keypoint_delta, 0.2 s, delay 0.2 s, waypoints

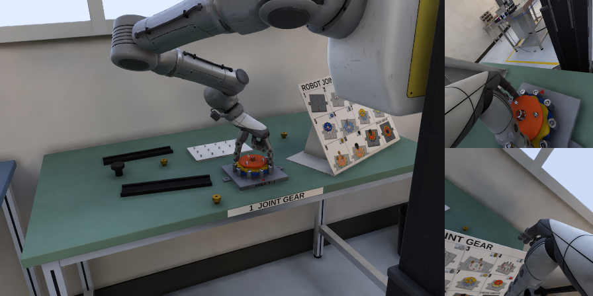R 501 161 1271, 0 100 0, -35 0 94, 104, tips 9 -10 133, 25 112 135, 7 113 135, -11 113 131. L 77 461 1045, -1 100 1, -98 -1 21, 63, tips 9 8 133, 17 -94 136, 7 -48 68, -11 -47 60. Base. Camera 514, -2 37 93, 100 5 0

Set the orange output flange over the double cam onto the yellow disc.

R500500500501500500501500500t500500500i500500500r500500500 L500498500496500501505500499t500502500i500492499m500501504r500501503 B500500500
